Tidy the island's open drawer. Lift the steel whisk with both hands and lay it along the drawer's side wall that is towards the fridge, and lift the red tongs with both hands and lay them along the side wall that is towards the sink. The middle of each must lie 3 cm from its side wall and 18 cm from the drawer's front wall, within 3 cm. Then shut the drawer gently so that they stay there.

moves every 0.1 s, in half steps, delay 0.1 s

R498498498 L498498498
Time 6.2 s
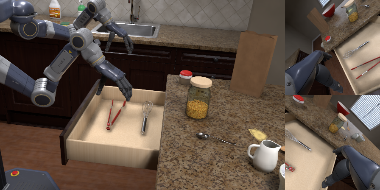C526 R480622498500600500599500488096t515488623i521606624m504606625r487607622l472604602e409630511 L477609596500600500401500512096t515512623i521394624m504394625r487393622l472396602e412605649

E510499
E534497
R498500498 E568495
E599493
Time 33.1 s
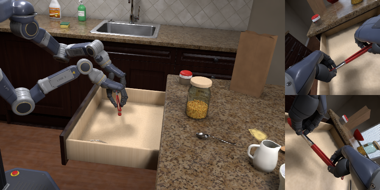C526 R484657549524595483593482533009t515534624i521559625m504558625r487557621l473556609e383646521 L476657585501598480401498487003t516461622i521442625m504443625r488433621l472411609e395633643

R532484513497468498500 L490484501502468501500
R531488514497468498500 L491490499500468500500e516500489
R531494514498468496500 L491494499500468500500t500487495i500511496r500502500
R530498516498470496500 L490496497502468501500
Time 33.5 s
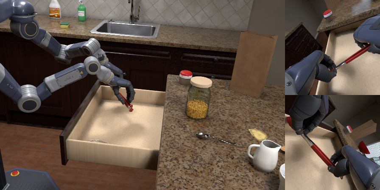C526 R492655552529595487582483555009t515534624i520559626m504558626r487556620l473555609e390642521 L475655585506598480407498463003t516462622i521443625m505444625r488434621l472411609e398633641

R530500516498470496500m501492496 L491500495502468501500
R530504516499468497500 L494504491502468501500r500502500
R531508519499468497500 L495508492502468501500
R530512520498468496500 L496512491500468500500
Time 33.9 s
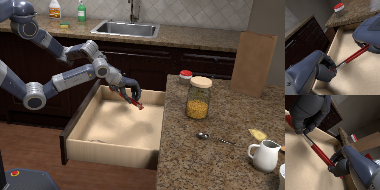C526 R499656557533594492566483573009t515534624i520558625m504558626r487556620l473555609e397638519 L474656584510598483420498441003t517462622i522443625m505444625r488437621l472411609e403635635

R528518519498468496500 L497516489500468500500t500486495r500502499e521506473
R527524521499468495500 L498524487502468501500e522506471
R525530520500470496500 L498530487502470501500e517510468
R522540518500472496500 L499540486500472500500e510514469
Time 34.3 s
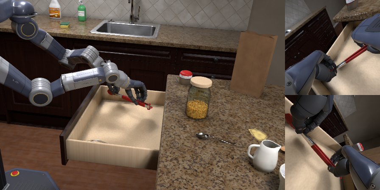C526 R505661561537593498548483586009t515534624i520558625m504558626r488556620l473555609e403633518 L474661583513598486434498425003t517461622i522443625m505444625r488438621l472411609e406636630

R520546517500476496500 L501546487500474500500e506514471
R513550513499482497500 L501550491500480500500e498514476
R508546507499488497500 L500548493500488500500e494514482
R502538504501494498500 L498540496500494500500
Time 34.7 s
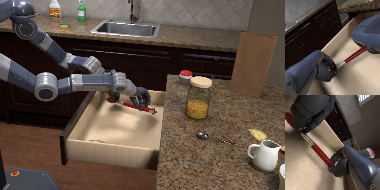C526 R509673565538592504532483593009t515534624i520558625m504558626r488555620l473555609e410625516 L476672580516598488449498414003t517461623i522443625m505444625r488438620l472411609e407640623

R499528502501498498500 L497528498
R498514499 L497514498
hold
hold
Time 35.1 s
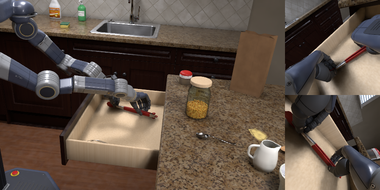C526 R510677565539592505531482593009t515534624i520558625m504558626r488555620l473555609e411624515 L475676580517598489450499413002t517461623i522443625m505444625r488438620l472411609e406642622

hold
Rt501509497i500495498m500496498
R498496499t501500500i500499500m500499500
Rt500498500i500502500m500501500r500502500l500502500
R496490495t500498500i500503500m500503500r500503500l500503500
